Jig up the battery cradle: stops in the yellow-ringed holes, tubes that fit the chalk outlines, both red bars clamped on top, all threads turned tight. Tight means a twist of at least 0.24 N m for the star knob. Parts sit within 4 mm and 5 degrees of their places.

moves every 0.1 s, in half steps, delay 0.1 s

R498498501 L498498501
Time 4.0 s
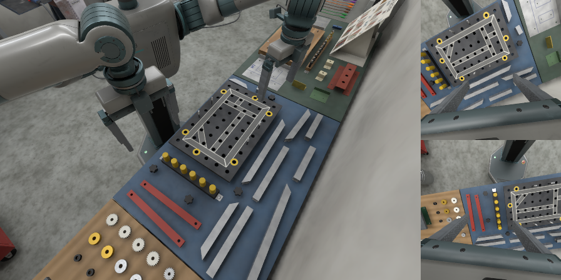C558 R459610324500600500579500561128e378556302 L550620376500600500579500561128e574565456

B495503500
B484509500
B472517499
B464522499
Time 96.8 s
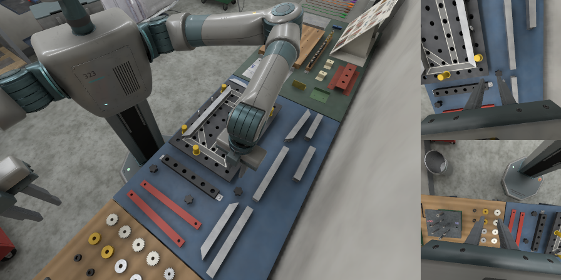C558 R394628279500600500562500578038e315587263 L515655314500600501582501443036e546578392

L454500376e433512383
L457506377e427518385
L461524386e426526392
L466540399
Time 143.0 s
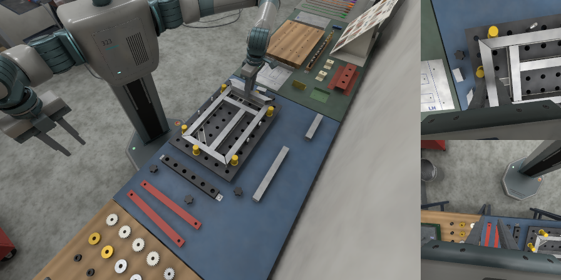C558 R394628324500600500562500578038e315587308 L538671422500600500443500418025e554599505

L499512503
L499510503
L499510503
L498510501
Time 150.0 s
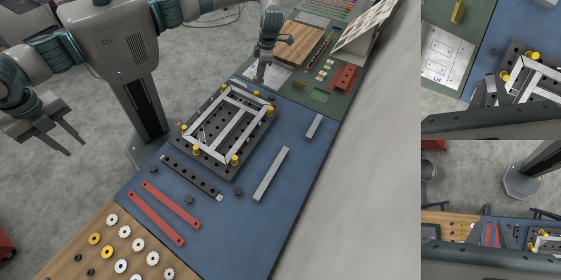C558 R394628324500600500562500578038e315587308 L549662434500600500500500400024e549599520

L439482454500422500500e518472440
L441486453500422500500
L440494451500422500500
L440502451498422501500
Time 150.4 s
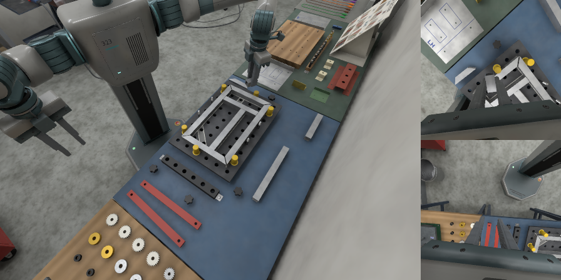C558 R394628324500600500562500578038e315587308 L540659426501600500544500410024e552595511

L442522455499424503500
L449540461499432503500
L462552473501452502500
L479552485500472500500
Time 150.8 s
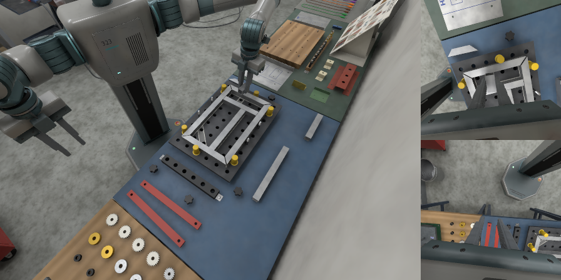C558 R394628323500600500562500578038e315587308 L530663418500600500577500436024e555593501

L490538496
hold
hold
hold
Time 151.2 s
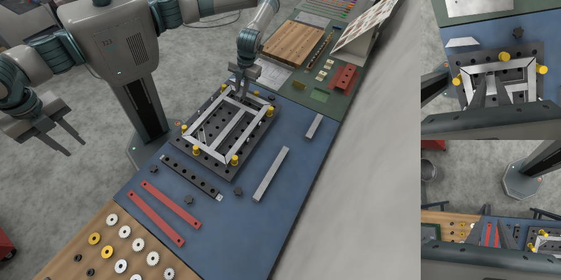C558 R394628324500600500562500578038e315587308 L529669417500600500582500443024e555595497

hold
L500498500
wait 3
L498500501
L498504501e501494497
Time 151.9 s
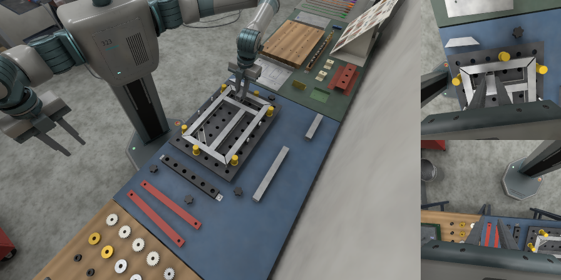C558 R394628324500600500562500578038e315587308 L529669417500600500582500443024e555596497

L498508501
L501510502
L501512502
L499512503
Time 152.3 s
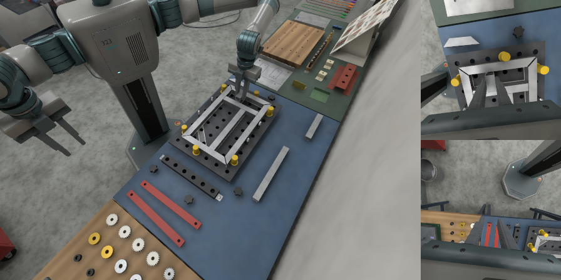C558 R394628323500600500562500578038e315587308 L529671417500600500582500443024e555595497

L498512501
L498512501
L498512501
L499514503
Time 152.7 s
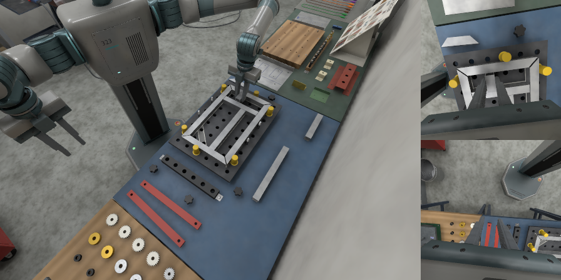C558 R394628324500600500562500578038e315587308 L529673417500600500582500443024e556596497

L499514503
L499514503
L498512501
L498510501
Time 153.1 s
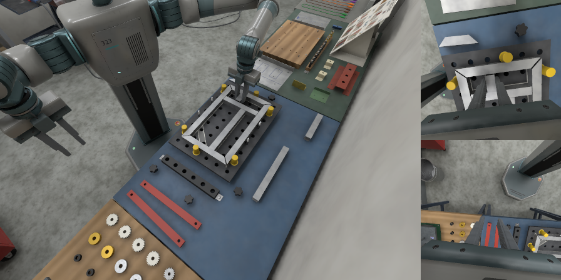C558 R394628324500600500562500578038e315587308 L529676417500600500582500443024e556597497

L498506501
hold
hold
L499500503500500500512
hold
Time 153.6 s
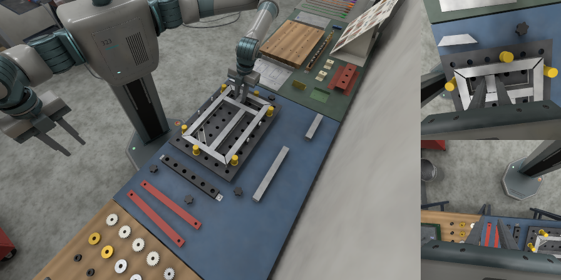C558 R394628324500600500562500578038e315587308 L529677417500600500582500443024e556598497

hold
hold
L498498501
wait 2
L498496501
L498478501
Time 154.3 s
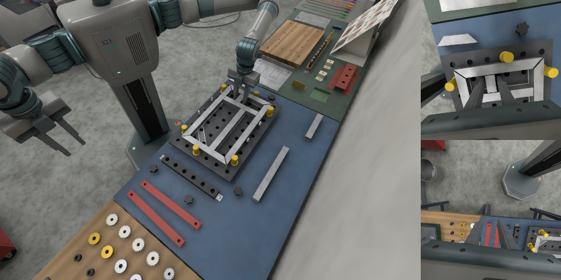C558 R394628324500600500562500578038e315587308 L529677417500600500582500443036e556598497

L499454503
L499422503500502500500
L499400507500506500500
L499402524500526500500
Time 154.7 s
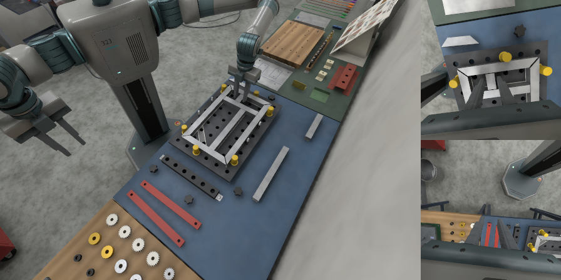C558 R394628323500600500562500578038e315587308 L529671417500600500582500443036e555596497

L501418543500550500500e487476542
L503444558500568500500
L503464564500576500500
L502480566500576500500
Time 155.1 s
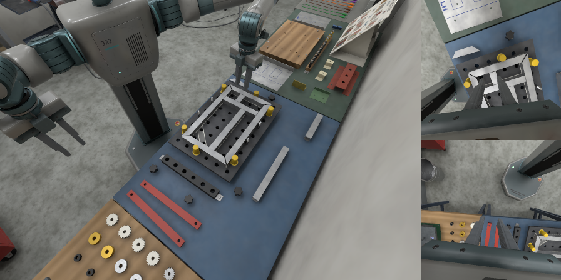C558 R394628323500600500562499578038e315587308 L529657422500600500566500425036e554592504

L502490566500578500500
L502494566502578499500
L502498566502578499500
L502500566502578499500
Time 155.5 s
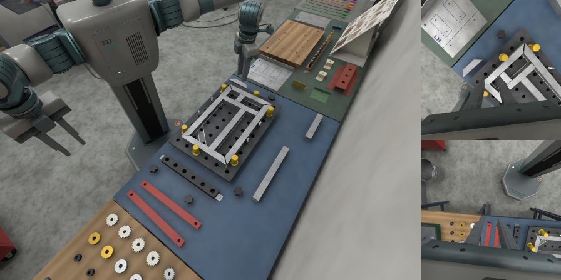C558 R394628324500600500562500578038e315587308 L530655433500600499527499404036e550595516

L501502565500578500500
L501506565500578500500
L502512566500578500500
L503522564500576500500
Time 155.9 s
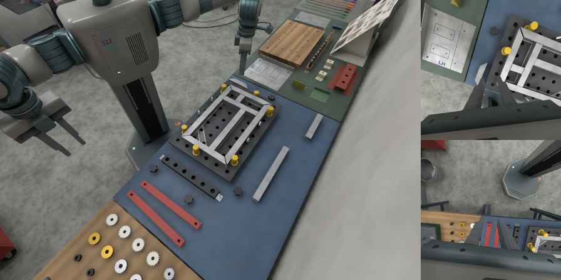C558 R394628324500600500562500578038e315587308 L530655444500600499482499402036e546599527

L503534558500572500500
L501546543502552499500
L498548527502532499500
L499536513
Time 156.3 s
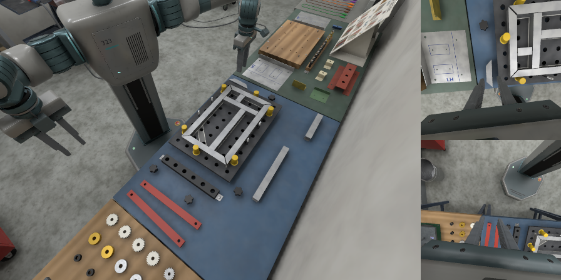C558 R394628324500600500562500578038e315587308 L531660454500600499445499417036e539604538

L500518504500506500500
hold
hold
hold
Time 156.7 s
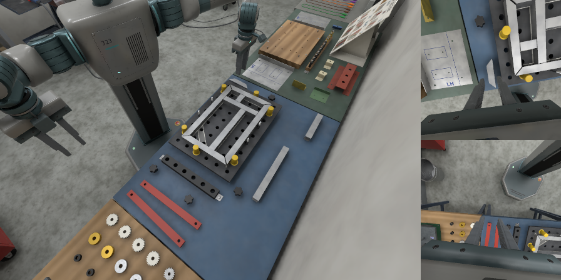C558 R394628324500600500562500578038e315587308 L531665455500600500439500421036e538605540

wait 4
L498514501
L498534501
L498560501500502500500
L498578501
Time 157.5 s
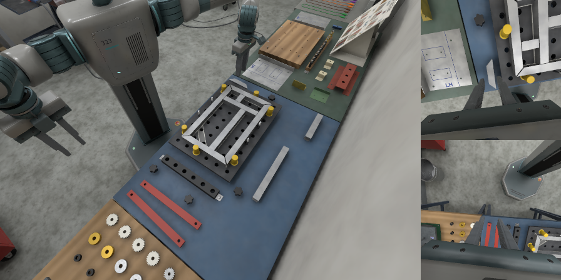C558 R394628324500600500562500578038e315587308 L531669455500600500439500421036e538605540

L498586501
L498580501
L498566501
L498550501
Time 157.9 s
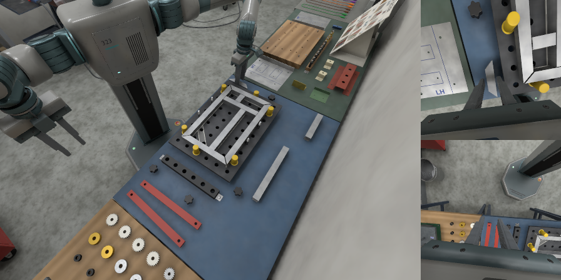C558 R394628324500600500562500578038e315587308 L531683455500600500438500421036e539606539

L498528501
hold
hold
hold
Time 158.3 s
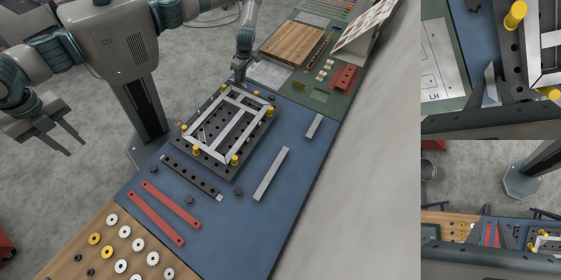C558 R394628324500600500562500578038e315587308 L531688455500600500438500421036e539607539

L498498501499500498477
hold
hold
hold
hold
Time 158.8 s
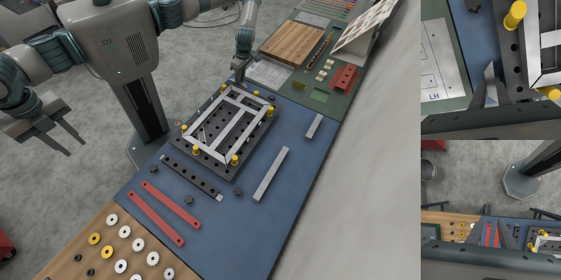C558 R394628324500600500562500578038e315587308 L531688455500600500438500421024e539607539

hold
L498476501
L498450501
L496414495500494500500
L489390485500488500500
L478380464500472500500
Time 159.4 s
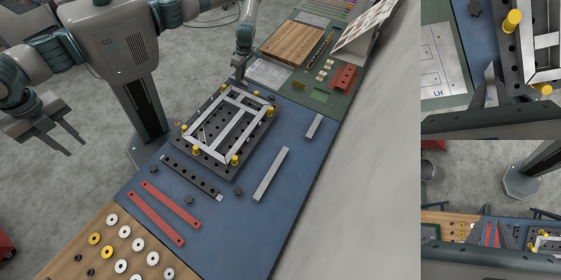C558 R394628324500600500562500578038e315587308 L531681455500600500439500421024e538606540

L467386442501454502500
L458404420501438502500
L449424406501426502500e561452372
L446444399500420500500
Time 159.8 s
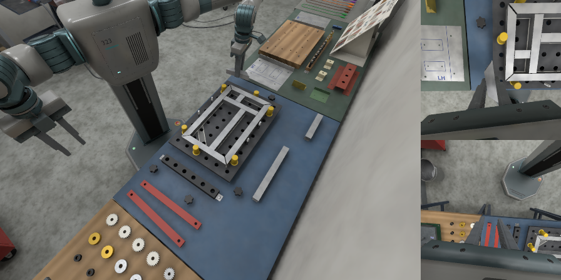C558 R394628324500600500562500578038e315587308 L527662447500600500459500409024e545602529

L444460398500418500500
L444472398500416500500
L443480396500416500500
L445486395498416501500
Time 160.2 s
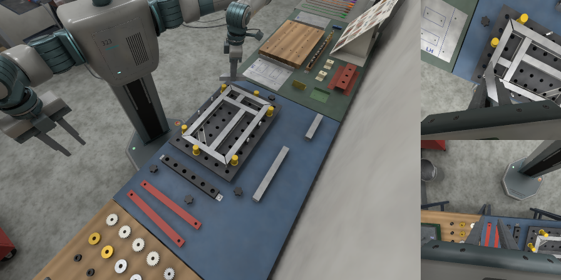C558 R394628323500600500562500578038e315587308 L518655429500600500504500400024e553594506

L445490395498416501500
L445494395498416501500e502462362
L443496396498416501500e494462363
L444498398498416501500e487468367
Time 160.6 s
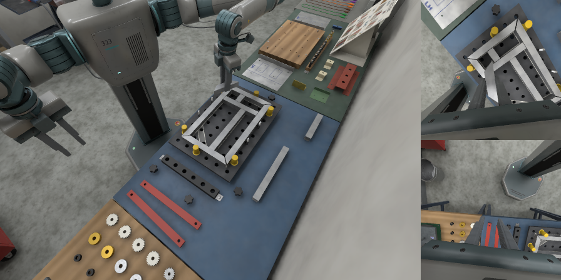C558 R394628323500600500562500578038e315587308 L509653411500600500551500414024e556588481

L444498398498416501500
L446498397498416501500
L446498397498416501500
L446498397499416498500
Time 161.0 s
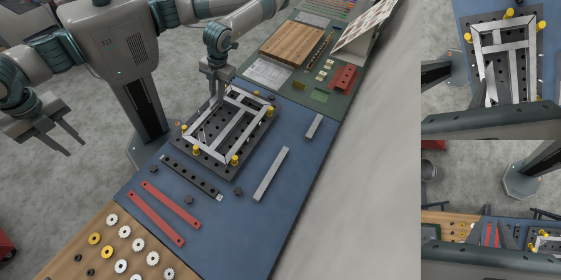C558 R394628323500600500562500578038e315587308 L500653393500600500585500448024e554583459

L446502397499418498500
L446520399498420501500e455490389
L450542408498426501500
L466574436498446501500
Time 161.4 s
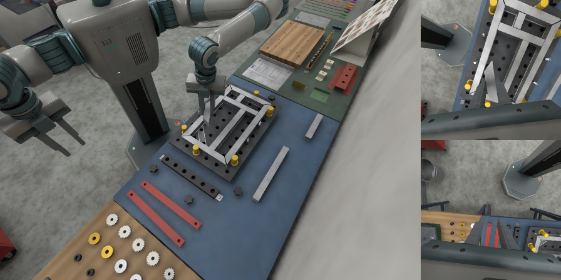C558 R394628323500600500562500578038e315587308 L491654376500600501600500493024e547580439

L483598466497470499500
L495598489
L500580500498496501500
L500548504
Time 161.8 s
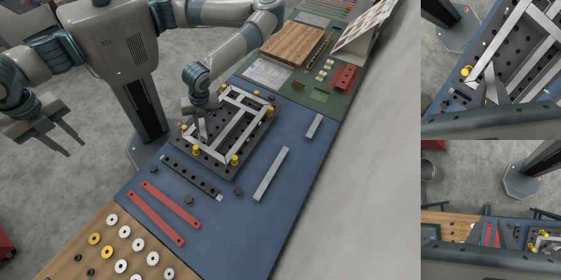C558 R394628323500600500562499578038e315587308 L486668367500600500599499517024e543587428

hold
hold
hold
hold
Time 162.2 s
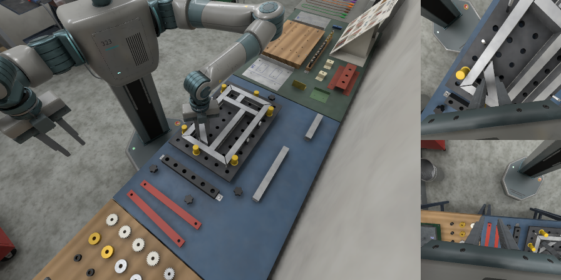C558 R394628323501600500562499578038e315587308 L486675367500600500598500517024e544591427

hold
L501498502
hold
hold
hold
hold
hold
L502498504
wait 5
L499500503
L494502502
L491506504
